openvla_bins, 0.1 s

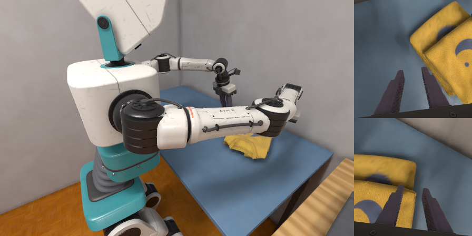R 490 57 813, 21 60 77, 83 31 -46, 38. L 284 -47 900, 31 77 56, 42 42 -80, 36. Base. Camera 555, -4 -87 -50

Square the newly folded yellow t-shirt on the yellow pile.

128 128 128 128 128 128 67 135 133 128 127 118 120 72 128 128 128
